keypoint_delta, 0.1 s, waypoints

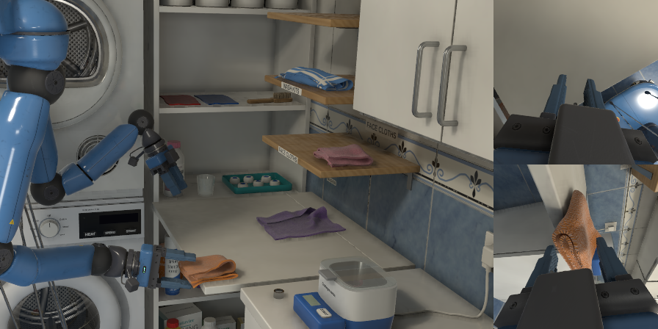R -120 671 1534, 99 14 9, 14 -99 1, 62. L -182 573 1911, 50 87 -3, -37 18 -91, 30. Base. Camera 677, 1 25 97, 100 -3 0

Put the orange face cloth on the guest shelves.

R500498500503480500497521500 L500500500498501496502499504 B500500500
